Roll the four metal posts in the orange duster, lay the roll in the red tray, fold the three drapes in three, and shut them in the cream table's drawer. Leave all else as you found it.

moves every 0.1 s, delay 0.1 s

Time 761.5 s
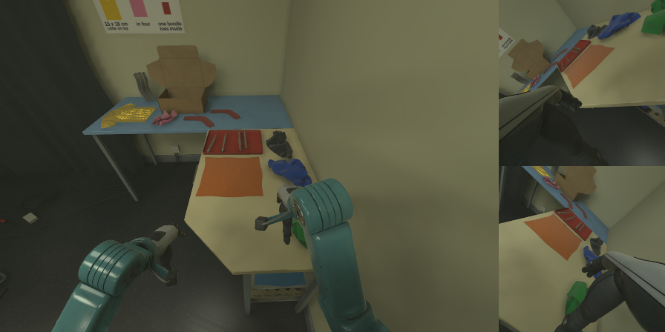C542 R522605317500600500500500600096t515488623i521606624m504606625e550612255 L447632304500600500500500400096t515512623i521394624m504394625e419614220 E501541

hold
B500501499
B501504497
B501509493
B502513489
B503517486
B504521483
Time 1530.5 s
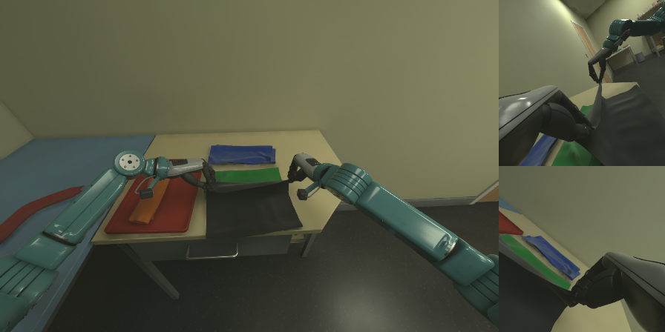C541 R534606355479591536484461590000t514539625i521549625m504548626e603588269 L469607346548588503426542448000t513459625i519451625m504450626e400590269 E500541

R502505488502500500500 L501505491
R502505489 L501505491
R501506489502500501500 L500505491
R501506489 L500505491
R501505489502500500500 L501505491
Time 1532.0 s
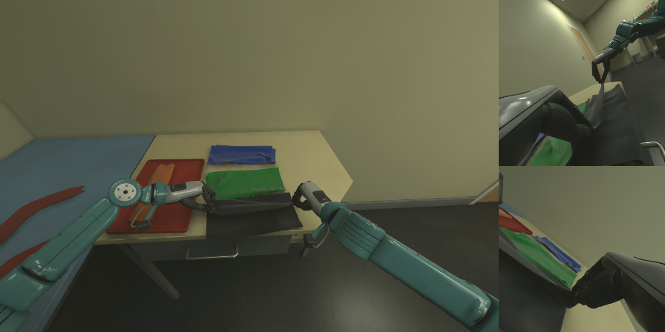C541 R536616338478586547485450585000t514539625i521549625m504548626e609595251 L470616331549587506425545451000t513459625i519451625m504450626e395594256 E500541

R501507489503500501500 L500506491
R501508490 L501507491501501499500
R501508491502500500500 L501507492501501500500
R501508491502500500500 L501508492502501500500
R501508491502500500500 L500508493
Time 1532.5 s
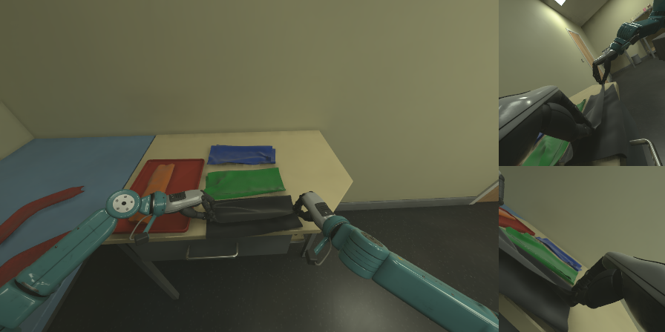C541 R537620333477584550485446583000t514539625i521549625m504548626e610597243 L471620327550586508425547453000t513459625i519451625m504450626e394596251 E500541

R501509491502500500500 L500507493501500499500
R500510491 L500507493501500499500
R501509491501500500500 L501508492502501500500
R501508491502500500500 L501507493502501500500
R501507493 L500506494
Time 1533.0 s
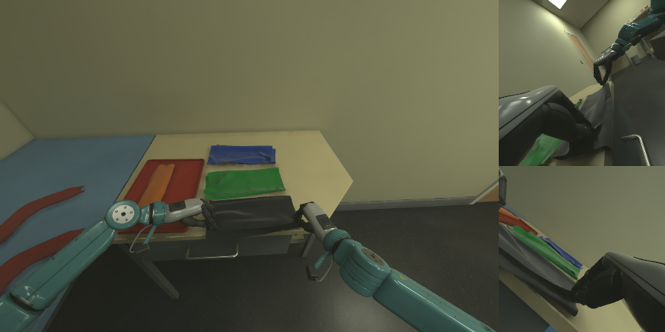C541 R537624328477582552485444582000t514539625i521549625m504548626e610599237 L471624323550586510425549456000t513459625i519451625m504450626e394598247 E500541

R501506495501500501500 L500504496
L500503498
hold
hold
hold
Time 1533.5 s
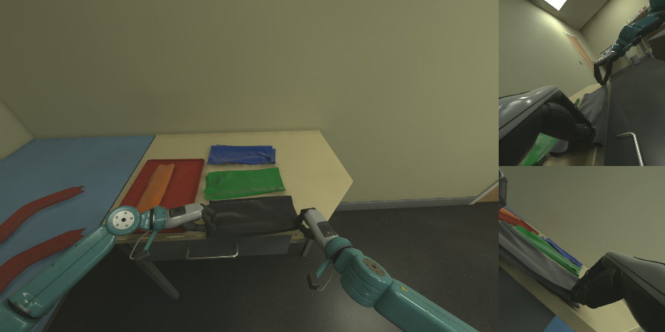C541 R537626327476581553486443581000t514539625i521549625m504548626e609600234 L471625321551586510425549456000t513459625i519451625m504450626e394598246 E500541

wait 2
R500500499 L500500498
R500500498 L500500497
R500500497 L499500496
R500500497 L499500495
R500501497 L499500495
R500501498 L500500496
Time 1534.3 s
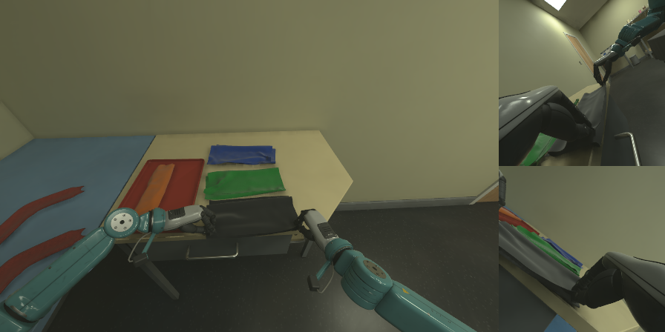C541 R537626325476581553486443581000t514539625i521549625m504548626e609600233 L471626319551586510425549456000t513459625i519451625m504450626e393598244 E500541

R500500499
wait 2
Lt504479492
Rt502515494i499493497m500498497 Lt504487495i501507497m500502498
Rt501501498i500506500m500509499 Lt503501498i501492501m500493499
Rt501491499i500515501m500517501 Lt502510499i502488501m500487500
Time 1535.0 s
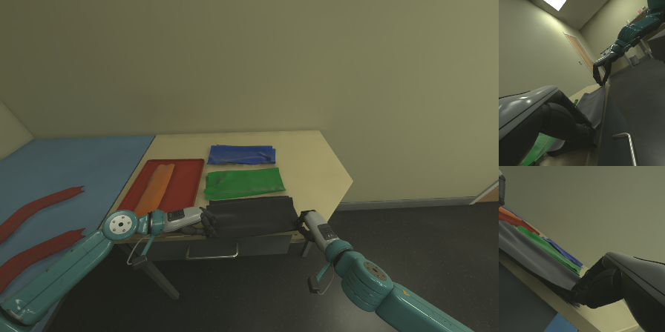C541 R537626325476581553486443581000t514540624i521552625m504553625e609600233 L471626319551586510425549456000t512461624i520450625m504447625e393598244 E500541

Rt501489500i500515500m500515500 Lt503511499i501483500m500486500
Rt501488500i500513499 Lt502511500i501486498m500491500
Rt500495500i500505499m500502499 Lt501505500i500492499
Ri500501500 Li500498500
Ri500499501
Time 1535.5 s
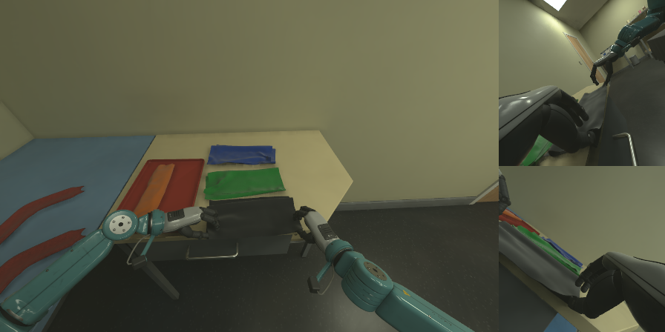C541 R537626325476581553486443581021t515529624i521565626m504564625e609600233 L471626319551586510425549456021t516471624i521436625m504435625e393598244 E500541

hold
R500500499i500499500 L499500499
R500499499 L499499499
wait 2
R500500499
R500499498 L499499499
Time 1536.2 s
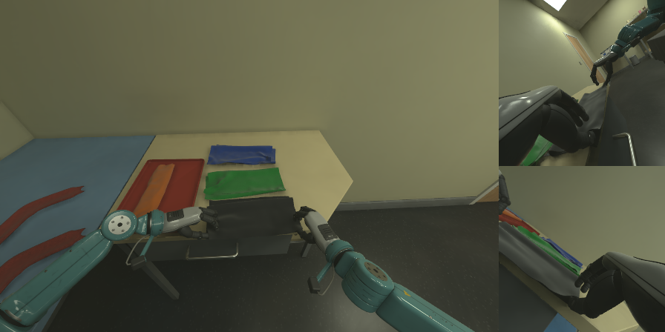C541 R537626324476581553486443581020t515529624i521564625m504564625e610600233 L471625318551586510425549456021t516471624i521436625m504435625e392598244 E500541

R500499497 L497499498
R501499495 L495499496
R501500493 L494500495
R501500492 L494500494
R501500492 L493500493
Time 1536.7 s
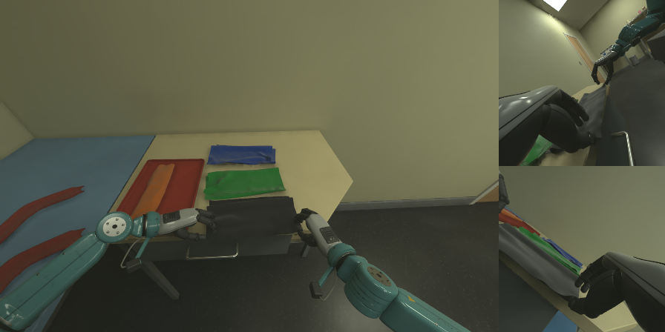C541 R538626322476581553486443581020t515529624i521564625m504564625e610599230 L468625316551586510425549456021t516471624i521436625m504435625e390597241 E500541

R501499492 L493499494
R501498493 L493498494
R501496495497500499500 L494495494
R501492498494500499500 L495491494
R502488500492500499500 L495487494
